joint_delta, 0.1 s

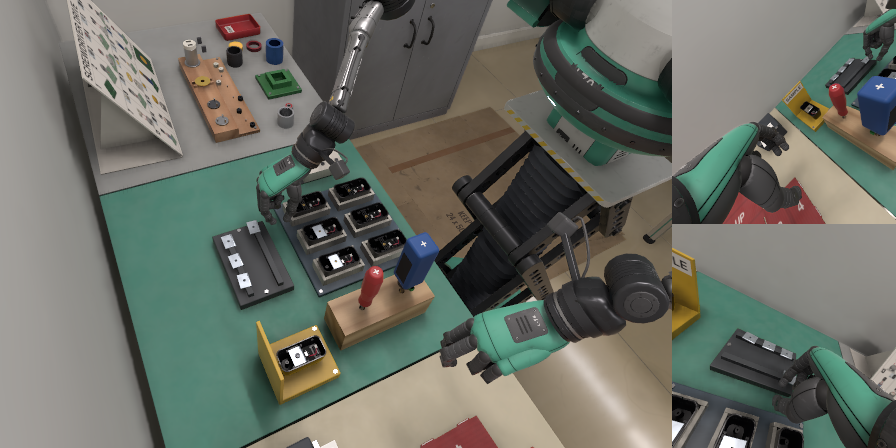R joints 59 47 -84 94 30 -50 79, 557 -164 854, 3 16 -99, 99 -16 0, 4, tips 15 33 125, 15 61 125, 6 43 74, -10 40 66, -21 39 60. L joints 109 82 -122 128 57 -46 45, 439 247 998, -1 -3 -100, -97 26 0, 54, tips 15 -12 124, 23 -81 125, 6 -81 126, -10 -40 66, -21 -40 59. Torso joints 347. Base. Camera 775 337 1584, -35 -49 -80, -89 45 11

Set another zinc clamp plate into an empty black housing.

R520474500414543535451501t500500500i500500500m500500500r500500499l500500500 L501501501501501499499501t500501500i500500500l500500500 B500500500
